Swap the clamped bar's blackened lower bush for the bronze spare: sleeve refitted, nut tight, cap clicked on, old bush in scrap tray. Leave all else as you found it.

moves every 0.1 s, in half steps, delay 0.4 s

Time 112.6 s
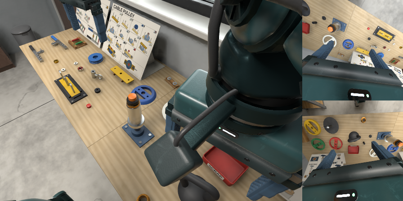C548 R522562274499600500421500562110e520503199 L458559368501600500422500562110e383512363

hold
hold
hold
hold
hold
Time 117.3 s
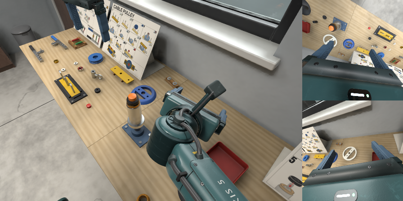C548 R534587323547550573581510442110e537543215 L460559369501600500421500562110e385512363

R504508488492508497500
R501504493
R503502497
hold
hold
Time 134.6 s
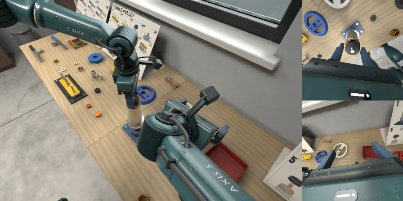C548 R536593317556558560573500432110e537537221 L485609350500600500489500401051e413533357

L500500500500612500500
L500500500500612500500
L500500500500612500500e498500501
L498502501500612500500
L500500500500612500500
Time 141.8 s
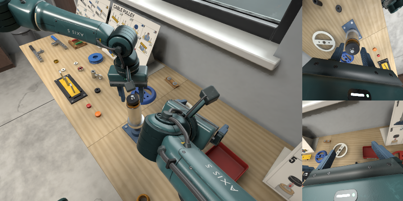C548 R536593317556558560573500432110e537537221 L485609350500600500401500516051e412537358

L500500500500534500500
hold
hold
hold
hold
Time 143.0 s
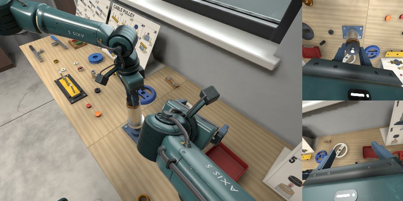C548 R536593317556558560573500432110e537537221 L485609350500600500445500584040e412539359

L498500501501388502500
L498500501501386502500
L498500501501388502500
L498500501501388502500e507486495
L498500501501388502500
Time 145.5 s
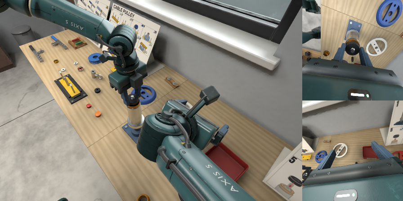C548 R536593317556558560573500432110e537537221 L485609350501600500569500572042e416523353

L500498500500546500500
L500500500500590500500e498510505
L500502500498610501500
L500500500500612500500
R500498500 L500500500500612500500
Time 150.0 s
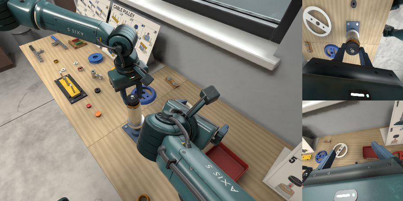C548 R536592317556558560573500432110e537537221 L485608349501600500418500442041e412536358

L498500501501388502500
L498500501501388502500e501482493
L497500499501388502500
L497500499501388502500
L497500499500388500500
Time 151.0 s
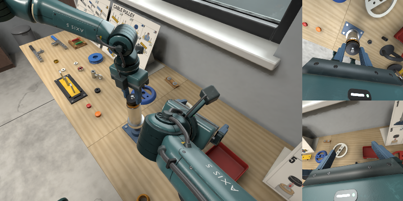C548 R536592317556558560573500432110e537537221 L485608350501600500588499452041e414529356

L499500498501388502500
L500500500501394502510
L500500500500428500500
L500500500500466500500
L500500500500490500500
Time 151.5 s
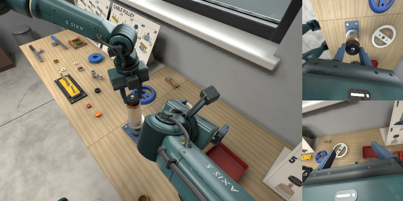C548 R536592317556558560573500432110e537537221 L485608350501600500587499549041e416525354

hold
hold
hold
hold
L500500500500546500500
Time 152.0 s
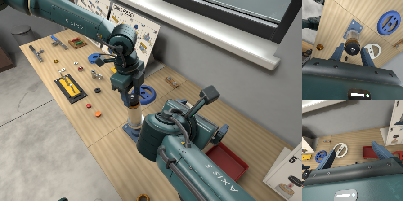C548 R536592317556558560573500432110e537537221 L485608350500600500550500587051e417523352

L500500500500590500500
L500500500500610500500
L500500500500612500500
L500500500500612500500
L500500500498612501500
L500500500498612501500
L500500500500612500500e498512505
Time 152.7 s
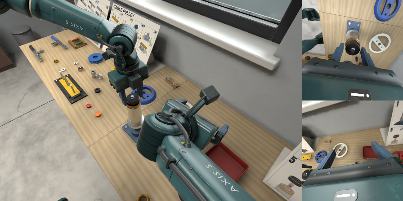C548 R536592317556558560573500432110e537537221 L485608350500600500586500552051e416525354

L500500500500612500500
L500500500500612500500
L500502500500612500500
L500502500499612498500
L500500500500612500500
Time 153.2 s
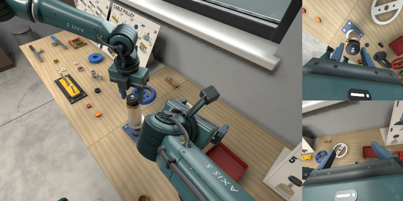C548 R536592317556558560573500432110e537537221 L485608350500600500589500455051e414529356

L498500501498612501500
L502500499498612501500e498506501
L500500500500610500500
L499500498500612500500
L500500500500612500500
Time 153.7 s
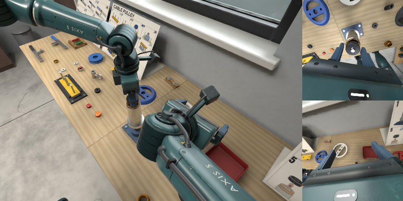C548 R536592317556558560573500432110e537537221 L485608350500600500509500400051e413533357

L500500500498612501500
L500500500498612501500
L500500500500612500500
L500500500499612498500
L500500500500612500500e498500501
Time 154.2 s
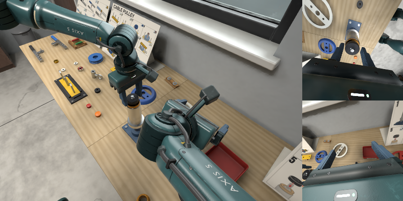C548 R536592317556558560573500432110e537537221 L485608350500600500420500440051e413535358

L500500500500612500500
L502500499498612501500
L500500500498606501480
L500500500500572500500
L500500500500532500500
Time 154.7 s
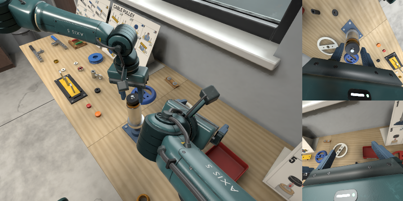C548 R536592317556558560573500432110e537537221 L485608350500600500406500535051e412538359

L500500500500510500500
hold
hold
hold
hold
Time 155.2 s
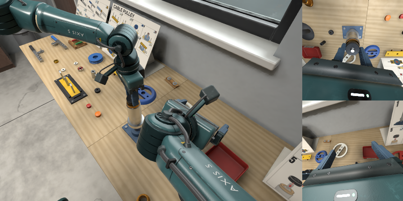C548 R536592317556558560573500432110e537537221 L485608350500600500453500588041e412539359

L500500500500454500500
L500500500500408500500
L500500500500388500500
L500500500500390500500
L498500501501388502500e503486497
L498500501501388502500
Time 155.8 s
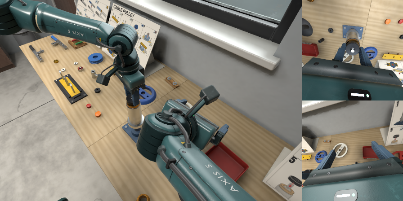C548 R536592317556558560573500432110e537537221 L485608350500600500437500578040e412539359

L498500501503388501500
L498500501503388501500
L498500501501386502500
L498500501500386500500
L498500501500388500500
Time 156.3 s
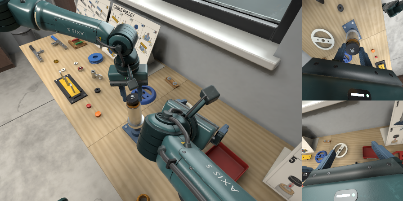C548 R536592317556558560573500432110e537537221 L485608349500600500401500489040e412537358

L498500501500388500500e505486496
L498500501501388502500
L498500501501388502500
L498500501500388500500
L498500501500388500500
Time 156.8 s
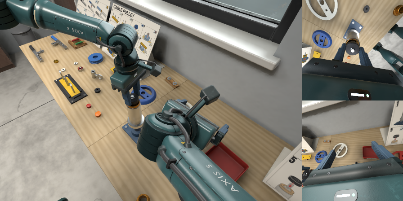C548 R536592317556558560573500432110e537537221 L485608350501600500457500410040e413535358

L498500501501386502500e505480491
L497500499501386502500
L497500499500388500500
L497500499500388500500
L497500499501388502500
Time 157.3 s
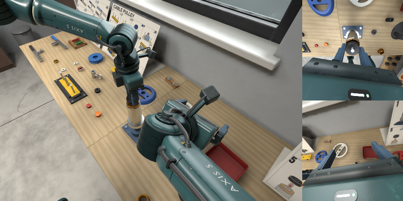C548 R536592317556558560573500432110e537537221 L485608350501600500545500410040e413532357

L497500499501388502500
L498500501501388502500
L498500501501388502500
L498500501501388502500
L500500500500394500500
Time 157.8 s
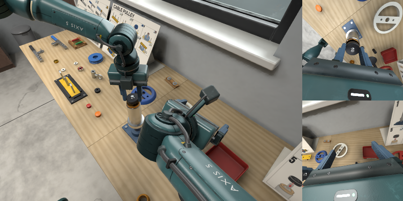C548 R536592317556558560573500432110e537537221 L485608350501600500600499501040e415527355

L500494500500428500500
L500490500500468500500
L500490500500490500500
L500494500500498500500
L500498500
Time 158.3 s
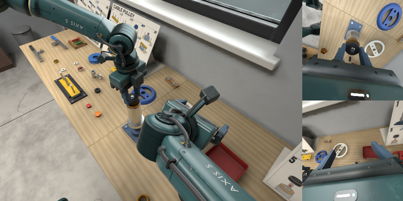C548 R536592317556558560573500432110e537537221 L485608350500600500562500579040e416524353

hold
L500498500
L500488500
L498476501
L493470509
L484472519
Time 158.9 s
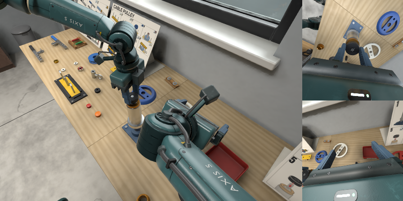C548 R536592317556558560573500432110e537537221 L485607350500600500549500587040e416522353

L468488539e471482514
L453506555500502500500e460492524
L446532565
L444556565500504500500
L449576557
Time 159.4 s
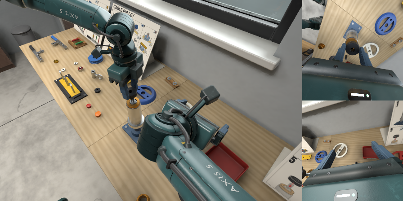C548 R536592317556558560573500432110e537537221 L483601351500600500550500587040e413519353

L458586547501502502500e476556527
L465592542501502502500e482570524
L468596539500504500500e483578522
L469598536e479578517
L470598533
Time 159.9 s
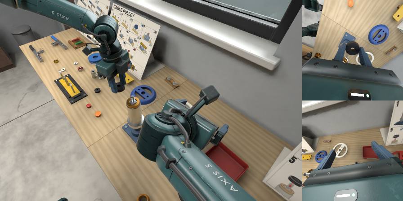C548 R536592317556558560573500432110e537537221 L471609365500600500551500586040e403523361

L476596527502502499500
L482592520e497576497
L489584511
L494572507500500500500
L499550503
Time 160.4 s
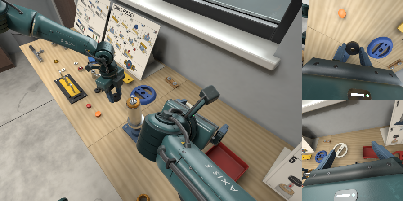C548 R536592317556558560573500432110e537537221 L462637377500600500553500585040e399543366

L500534500
L500522500
L501516497
L502508499
hold
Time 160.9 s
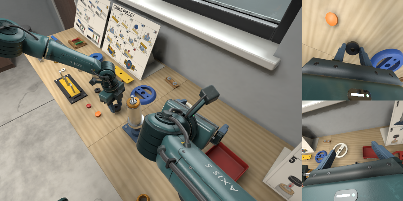C548 R536592317556558560573500432110e537537221 L459657380500600500554500584040e400559363

hold
L500500500
hold
hold
hold
L500502500500500500514
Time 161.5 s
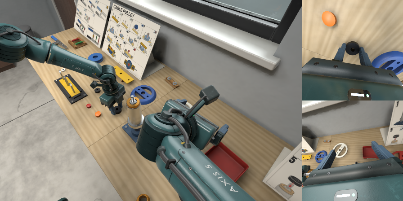C548 R536592317556557560573500432110e537537221 L459660380500600500554500584040e401561362

hold
hold
hold
L500498500
L500492500
L500482500
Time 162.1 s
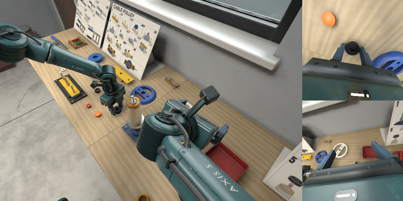C548 R536592317556558560573500432110e537537221 L459661380500600500554500584050e401561362

L502464499
L503446497500500500503
L509432490
L516422481500500500504
L525412471
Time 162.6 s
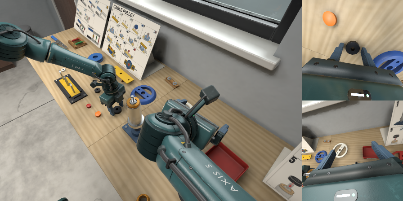C548 R536592317556558560573500432110e537537221 L459659380500600500554500584054e401560363

L528406467
L531402464
L533404463498500501505
L535406458
L538410455
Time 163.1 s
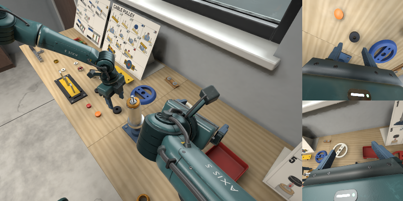C548 R536592317556558560573500432110e537537221 L462641376500600501554499584060e399548366

L544416448
L549424444
L552442441
L548460442
L538492455
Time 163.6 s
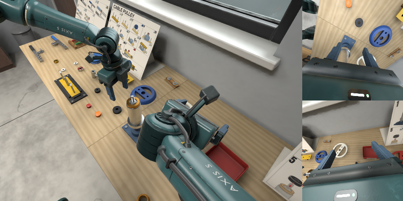C548 R536592317556558560573500432110e537537221 L470618367500600500554500584065e401533364

L525524471
L512554487e523520489
L505570496e515530494
L500568500
L499556498
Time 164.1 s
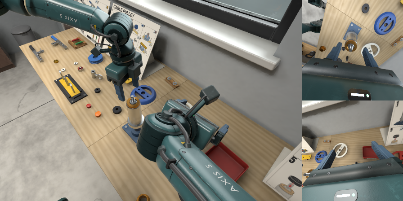C548 R536592317556558560573500432110e537537221 L483603351500600500554500584065e411528357

L500540500
L500532500
L498518501
L500508500
hold
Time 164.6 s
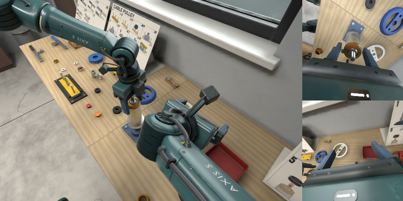C548 R536592317556558560573500432110e537537221 L485617350500600500554501584065e416535356

hold
L500498500500500500474
hold
hold
hold
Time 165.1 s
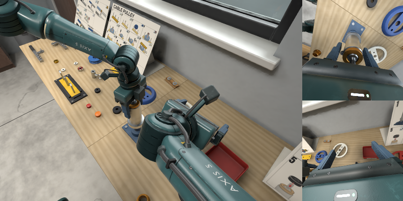C548 R536592317556558560573500432110e537537221 L485623350500600500554500584065e416538355

hold
hold
hold
L499494498
R498500501500500500492 L499482498
